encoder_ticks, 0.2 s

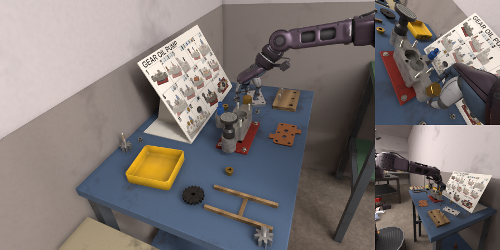R joints 87 68 -98 70 112 -46 -33, 554 -404 93, 0 0 -100, 90 43 0, 24, tips 12 14 104, 13 65 105, 5 37 62, -8 34 53, -18 33 49. Torso joints 678. Base. Camera 373 333 518, 41 -71 -57, -90 -43 -10
3042,2817,929,2845,3320,1519,1678,24,12,14,104,13,65,105,5,37,62,-8,34,53,-18,33,49,678,0,0,2048

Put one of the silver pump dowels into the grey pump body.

3050,2820,930,2852,3314,1512,1686,24,12,14,104,13,65,105,5,37,62,-8,34,54,-18,33,50,678,0,0,2048
